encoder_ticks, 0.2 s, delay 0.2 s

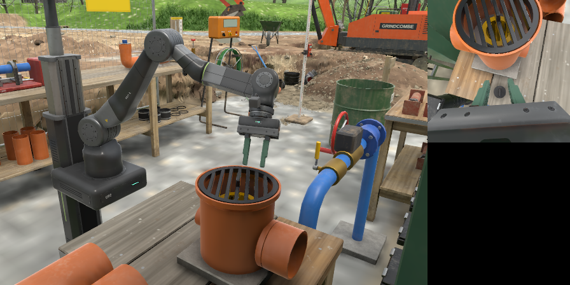R joints -16 49 52 -30 78 92, 732 15 201, 16 -47 -87, -94 -33 1, 36. Torso joints 387. Base. Camera 1155 -741 577, -56 75 -35, 80 60 1
1871,2610,2641,1702,2941,3097,36,387,0,0,2048

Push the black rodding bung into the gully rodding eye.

1848,2668,2701,1690,2877,3232,36,387,0,0,2048
